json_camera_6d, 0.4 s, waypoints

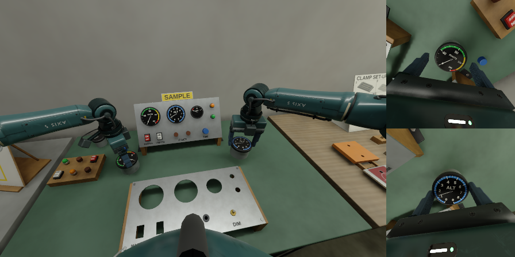R 196 57 573, 0 77 64, 100 4 -5, 83. L -272 105 562, 0 77 64, -59 -51 62, 99. Base. Head 0 40. Camera 527, 0 -77 -64
{"right": {"position": [0.196, 0.057, 0.573], "rotation": [0.062, -0.637, 0.768, 0.998, 0.037, -0.050], "gripper": 0.083}, "left": {"position": [-0.272, 0.105, 0.562], "rotation": [-0.804, 0.384, -0.454, -0.594, -0.514, 0.618], "gripper": 0.099}, "base": [0.000, 0.000, 0.000], "head": [-0.002, 0.698]}

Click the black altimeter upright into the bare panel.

{"right": {"position": [0.092, 0.066, 0.470], "rotation": [-0.191, -0.623, 0.759, 0.982, -0.125, 0.144], "gripper": 0.073}, "left": {"position": [-0.272, 0.105, 0.562], "rotation": [-0.804, 0.384, -0.454, -0.594, -0.514, 0.618], "gripper": 0.099}, "base": [0.000, 0.000, 0.000], "head": [-0.003, 0.697]}
